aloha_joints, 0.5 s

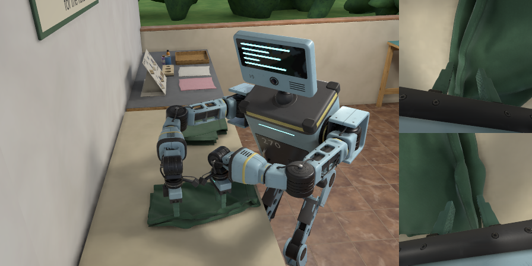R joints 121 27 -101 76 94 -81 -93, 604 -171 864, 0 -1 -100, 63 78 -1, 41. L joints 114 2 -90 88 85 -90 59, 452 -68 864, 0 1 -100, -46 -89 -1, 42. Torso joints 380. Base. Camera 1332 661 1764, -65 -61 -46, -68 74 -3
[1.982, 0.037, -1.578, 1.538, 1.475, -1.567, 1.022, 0.38, 2.119, 0.466, -1.766, 1.319, 1.647, -1.418, -1.619, 0.38, 0.380, 0.000, 0.000, 0.000]

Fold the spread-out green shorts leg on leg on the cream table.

[1.949, 0.041, -1.597, 1.533, 1.446, -1.537, 1.017, 0.38, 2.102, 0.466, -1.798, 1.314, 1.648, -1.369, -1.624, 0.38, 0.380, 0.000, 0.000, 0.000]
